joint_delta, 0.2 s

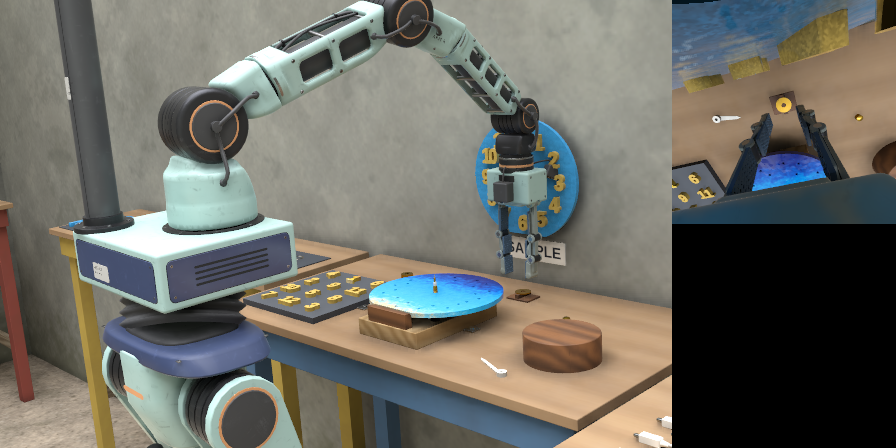R joints 12 63 14 68 -16 51 2, 650 -46 69, -1 1 -100, 5 -100 -1, 44. Torso joints 419. Base. Camera -623 -1126 535, 60 77 -21, 77 -63 -8

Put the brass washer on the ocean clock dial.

R501507498506500484500500 B500500500
